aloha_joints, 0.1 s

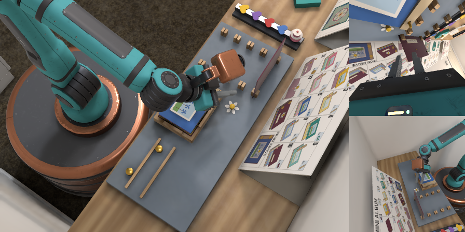R joints 24 -16 127 63 49 -78, 596 -73 136, 71 42 -56, -39 90 18, 28. Base. Camera 584 -568 1140, -11 36 -93, 98 17 -5
[0.416, -0.272, 2.225, 1.102, 0.852, -1.363, 0.25, 0.000, 0.000, 0.000]

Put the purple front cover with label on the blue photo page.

[0.475, -0.195, 2.192, 1.240, 1.034, -1.619, 0.25, 0.000, 0.000, 0.000]
